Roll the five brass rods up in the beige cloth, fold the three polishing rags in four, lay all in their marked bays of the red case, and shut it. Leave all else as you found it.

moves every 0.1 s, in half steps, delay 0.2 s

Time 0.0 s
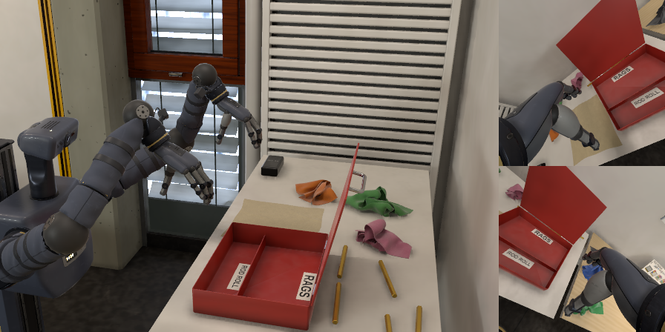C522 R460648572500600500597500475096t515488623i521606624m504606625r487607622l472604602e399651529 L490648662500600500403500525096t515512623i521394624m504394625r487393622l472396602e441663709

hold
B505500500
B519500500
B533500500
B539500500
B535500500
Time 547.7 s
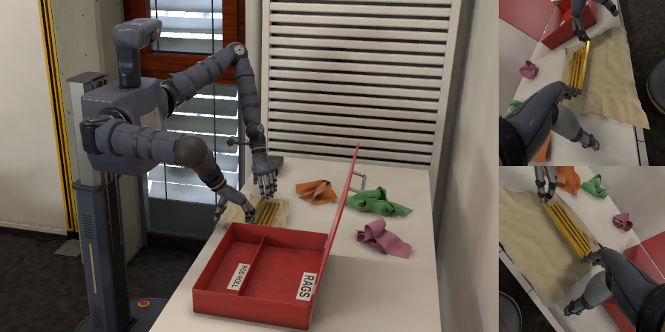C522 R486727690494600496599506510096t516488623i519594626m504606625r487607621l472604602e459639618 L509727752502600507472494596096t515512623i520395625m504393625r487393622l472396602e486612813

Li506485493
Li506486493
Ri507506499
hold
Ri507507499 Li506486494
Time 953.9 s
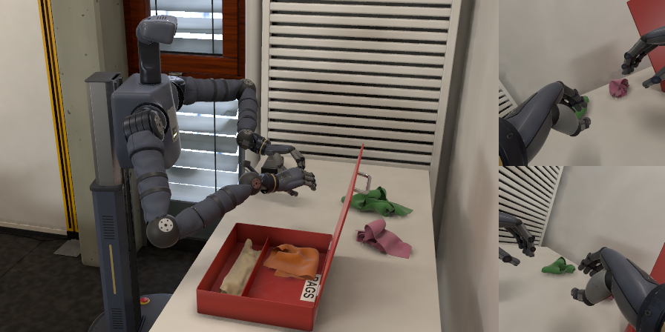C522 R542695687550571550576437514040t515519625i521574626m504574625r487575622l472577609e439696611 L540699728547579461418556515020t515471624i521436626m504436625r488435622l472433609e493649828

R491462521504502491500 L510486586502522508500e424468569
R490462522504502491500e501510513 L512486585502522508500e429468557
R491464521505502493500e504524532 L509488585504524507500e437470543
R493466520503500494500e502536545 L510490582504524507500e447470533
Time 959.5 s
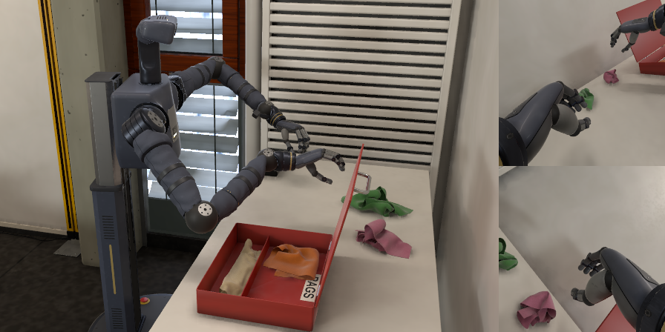C522 R567682679574565486567427516040t515519625i521574626m504574625r487575622l472577609e465689621 L544694767522585452425546547020t515471624i521436626m504436625r488435622l472433609e464634854

R494524501526510517500e504494500
R496518500519508512500e504496500
R497512502511504507500e503496501
R498506501507502505500
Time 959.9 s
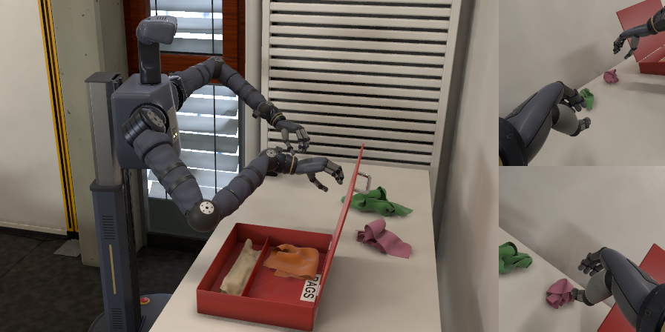C522 R565690680562578500578438492040t515519625i521574626m504574625r487575622l472577609e466688621 L544694767522585452425546547020t515471624i521436626m504436625r488435622l472433609e464634854

hold
hold
R500502500
R506510494498504501500
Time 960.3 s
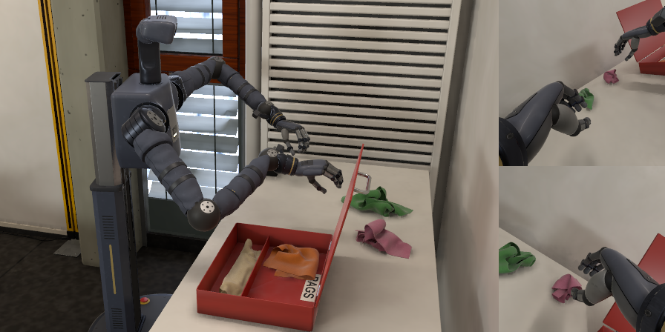C522 R565691680559580504580442487040t515519625i521574626m504574625r487575622l472577609e466687621 L544694767522585452425546547020t515471624i521436626m504436625r488435622l472433609e464634854

R514520488498508501500
R520530482498512501500
R526540476498516501500
R529544474498516504500
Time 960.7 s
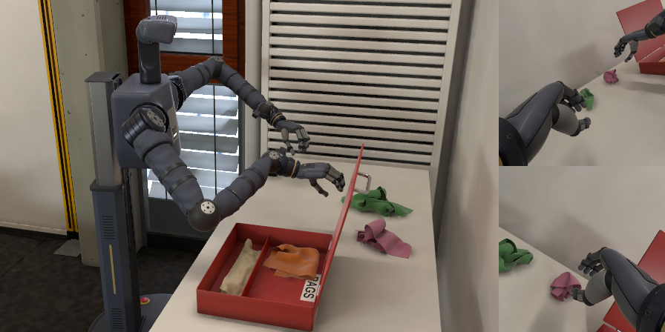C522 R567694678559581501580442484040t515519625i521574626m504574625r487575622l472577609e466688622 L544694767522585452425546547020t515471624i521436626m504436625r488435622l472433609e464634854

R529544474498516504500
R528544472498518501500e509508520
R526544473498518501500
R523534480498514501500
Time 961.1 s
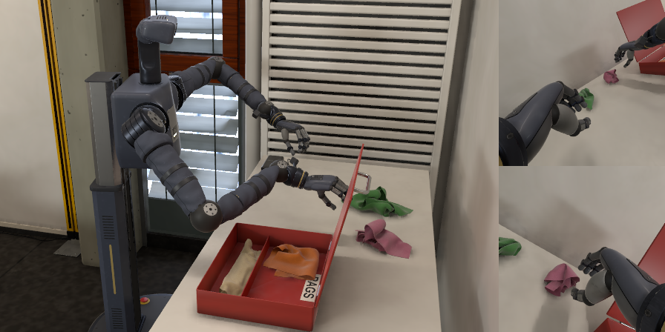C522 R573704672556582492579444475040t515519625i521574626m504574625r487575622l472577609e467691626 L544694767522585452425546547020t515471624i521436626m504436625r488435622l472433609e464634854

R515524487498508501500
R508512493498504501500
hold
hold
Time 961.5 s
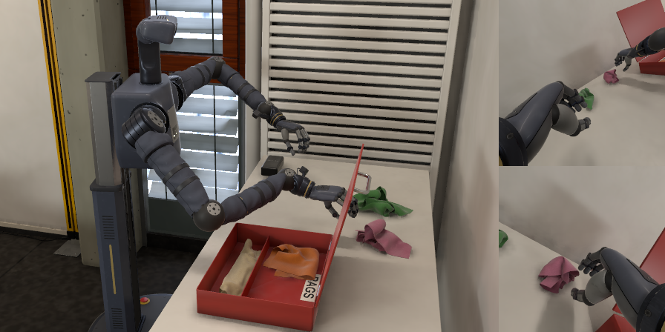C522 R577711668555583486577444469040t515519625i521574626m504574625r487575622l472577609e469693630 L544694767522585452425546547020t515471624i521436626m504436625r488435622l472433609e464634854

R500508504495500499500t500505500i500495500m500496500r500495500l500496500
R501518511489498497500t500506500i500494500m500495500l500490500
R504530516484496496500t500506500i500494500m500495500r500495500
R508536518478496494500t500505500i500494500m500495500r500495500l500495500
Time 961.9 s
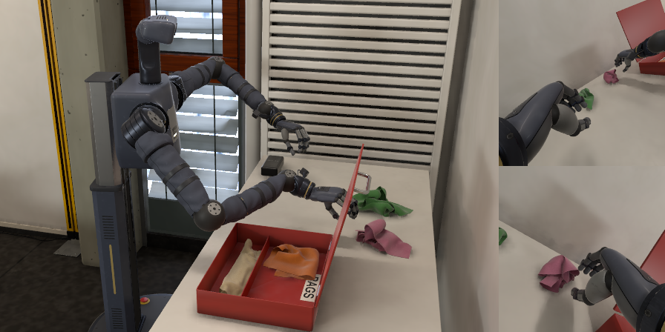C522 R578713668555582484576443470036t515521625i521572626m504572625r487572622l472575609e469693631 L544694767522585452425546547020t515471624i521436626m504436625r488435622l472433609e464634854

R509540516477496492500t500505500i500495500m500495500r500495500l500498500
R509540516478496494500t500505499i500496499m500498500
R511540512485498497500t502518495i500490497m500495498
R515538510492500498500t500505498i500497499m500498499e511502524
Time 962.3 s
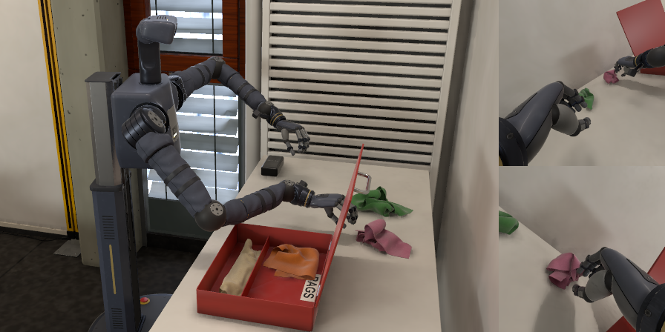C522 R580720671559576473574435482023t515528625i521565626m504566625r487566622l472567609e470696636 L544694767522585452425546547020t515471624i521436626m504436625r488435622l472433609e464634854

R514530504t501511497i500494499m500496499
R511520503t499491503i500505502m500501501
R505510501
hold
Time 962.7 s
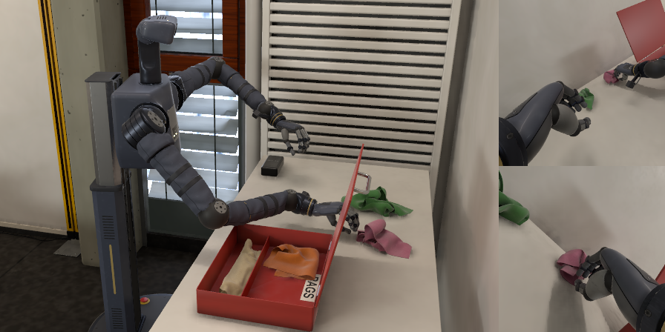C522 R583728673560573468574434486007t516539622i521559624m504563624r487565622l472567609e472697641 L544694767522585452425546547020t515471624i521436626m504436625r488435622l472433609e464634854

hold
R504500500
R509502500
R513502502
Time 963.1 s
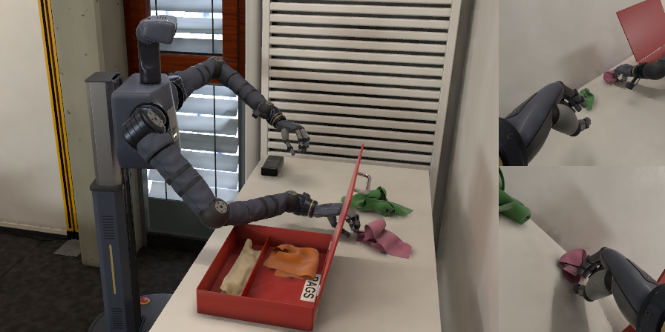C522 R583729673560573469573434486019t515530625i521564626m504564625r487565622l472567609e472697642 L544694767522585452425546547020t515471624i521436626m504436625r488435622l472433609e464634854

R515500503
R515500503
R515500503
R517500502
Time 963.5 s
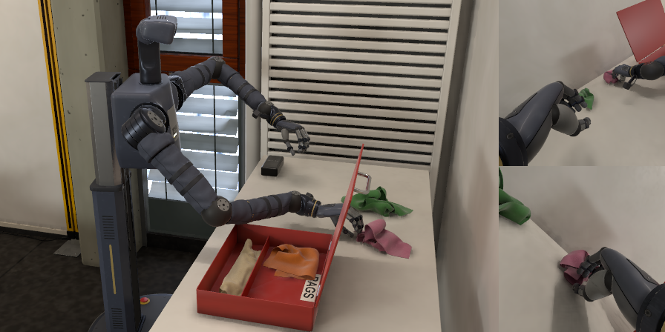C522 R586729673560573469573434486019t515530625i521564626m504564625r487565622l472567609e474696644 L544694767522585452425546547020t515471624i521436626m504436625r488435622l472433609e464634854

R517498502
R514498504
R508500502
hold
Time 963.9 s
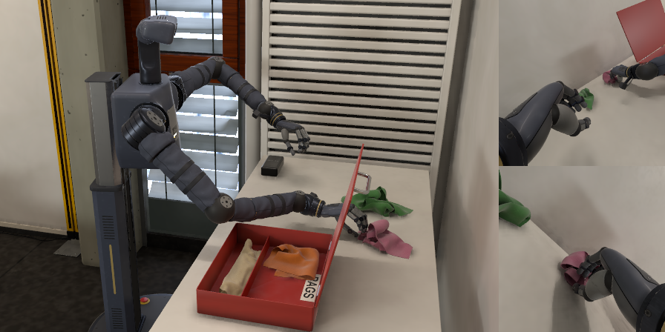C522 R590729674560573469574434486019t515530625i521564626m504564625r487565622l472567609e476695647 L544694767522585452425546547020t515471624i521436626m504436625r488435622l472433609e464634854

R500500500
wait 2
R500500500t500506500i500494500m500495500r500495500l500494500
hold
Rt500506500i500494500m500495500r500495500l500494500
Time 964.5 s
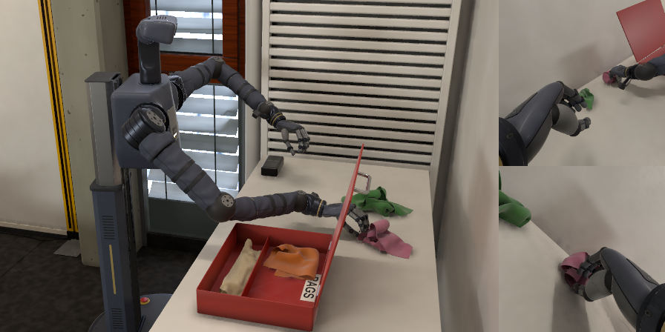C522 R591729674560573469573434486019t515530625i521564626m504564625r487565622l472567609e477695648 L544694767522585452425546547020t515471624i521436626m504436625r488435622l472433609e464634854

Rt500502499i500498499m500499500r500493500l500494500
Rt501516495i500491497m500496499r500493500l500494500
Rt503528488i499485494m501493497r500494500
Rt503528487i499485494m501492497l501497500
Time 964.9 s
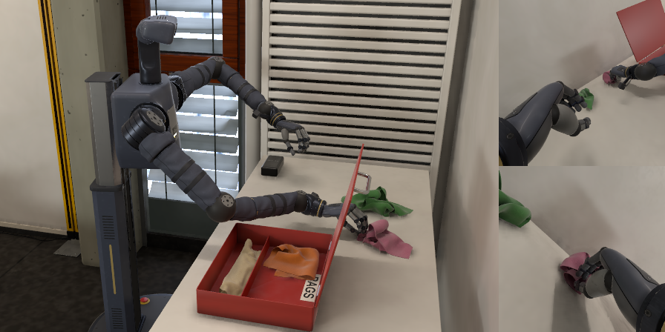C522 R591729674560573469574434486007t515536624i521557625m504559625r487557622l472559610e477695648 L544694767522585452425546547020t515471624i521436626m504436625r488435622l472433609e464634854

Rt503520490i499487495m500495498r500498500
Rt503513494i500489496m500499500l500498500
Rt503507497i500491497m500501500
Rt502503499i499493498m500502501r500499500
Rt502504499i499492498m500501501
